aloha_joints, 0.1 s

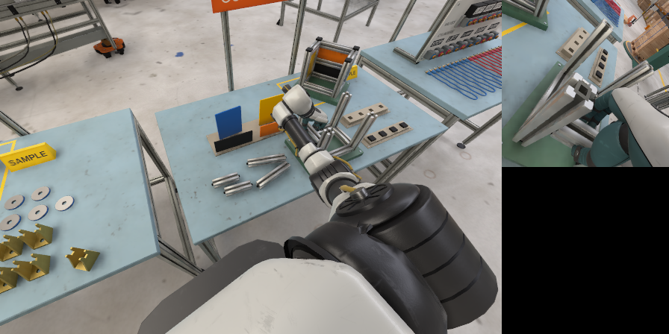R joints 22 33 68 -8 -94 87, 410 -602 158, -4 -2 -100, -21 -98 3, 22, tips 14 25 124, 23 62 125, 6 63 125, -10 43 56, -22 42 51. Torso joints 455. Base. Head -35 55. Camera 51 -47 766, 47 -33 -82, -57 -82 0
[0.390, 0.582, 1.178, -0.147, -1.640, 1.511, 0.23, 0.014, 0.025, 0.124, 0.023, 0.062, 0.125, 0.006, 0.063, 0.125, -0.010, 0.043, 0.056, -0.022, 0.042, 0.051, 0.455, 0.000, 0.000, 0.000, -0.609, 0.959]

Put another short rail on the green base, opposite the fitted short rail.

[0.393, 0.552, 1.090, -0.177, -1.557, 1.537, 0.07, 0.016, 0.043, 0.120, 0.022, 0.052, 0.122, 0.006, 0.055, 0.122, -0.010, 0.043, 0.056, -0.022, 0.042, 0.051, 0.455, 0.000, 0.000, 0.000, -0.608, 0.959]
